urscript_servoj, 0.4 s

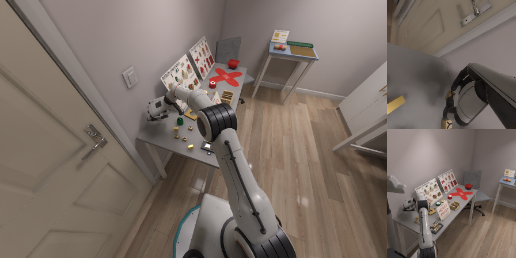R joints -42 53 62 32 63 -140, 544 622 50, 27 27 -93, -65 76 3, 10, tips 25 44 155, 25 89 157, 9 62 93, -14 58 83, -31 58 76. Torso joints 460. Base. Camera 14 184 721, 60 21 -77, 33 -95 0
servoj([-0.7310, 0.9171, 1.0842, 0.5664, 1.1072, -2.4372])
rq_move(236)
set_thumb([0.025, 0.044, 0.155])
set_index([0.025, 0.089, 0.157])
set_middle([0.009, 0.062, 0.093])
set_ring([-0.014, 0.058, 0.083])
set_little([-0.031, 0.058, 0.076])
set_torso([0.460])
set_base([0.000, 0.000, 0.0000])

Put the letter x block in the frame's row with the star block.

servoj([-0.6397, 0.6242, 1.5179, 0.7505, 0.9002, -2.2868])
rq_move(255)
set_thumb([0.025, 0.051, 0.151])
set_index([0.026, 0.082, 0.154])
set_middle([0.009, 0.064, 0.090])
set_ring([-0.015, 0.060, 0.080])
set_little([-0.031, 0.059, 0.073])
set_base([0.000, 0.000, -0.0001])
